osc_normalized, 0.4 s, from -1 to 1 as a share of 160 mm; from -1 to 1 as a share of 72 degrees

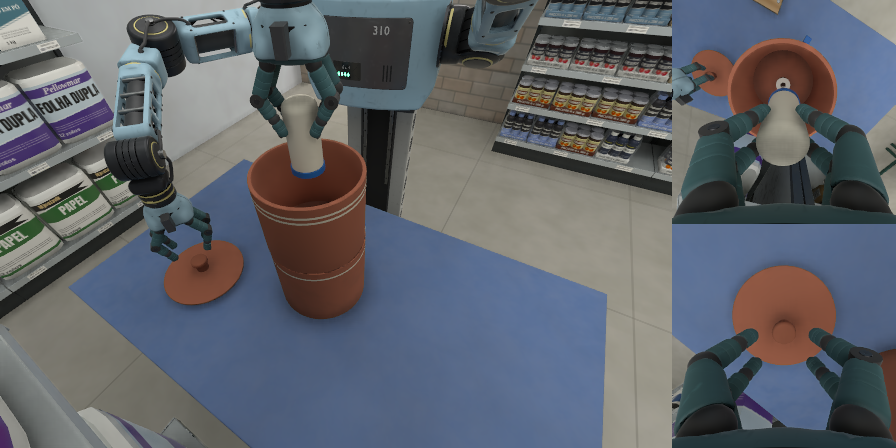R 550 -271 102, 0 0 -100, -68 73 0, 52, tips 19 -34 131, 19 34 131, -19 34 131, -19 -34 131. L 490 13 395, 1 0 -100, -20 98 0, 24, tips 19 19 130, 19 -21 131, -19 -23 131, -19 21 131. Base. Camera 838 194 596, -64 -26 -72, -33 94 -5

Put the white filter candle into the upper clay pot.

[0.000, 0.000, 0.000, 0.000, 0.000, 0.000, 0.07, 0.000, 0.000, 0.000, 0.000, 0.000, 0.000, 0.000, 0.000, 0.000, 0.000, 0.000, 0.000, -0.002, -0.015, -0.499, -0.006, -0.003, 0.055, 0.83, 0.000, 0.000, 0.000, 0.000, 0.000, 0.000, 0.000, 0.000, 0.000, 0.000, 0.000, 0.000, 0.000, 0.000, 0.000]
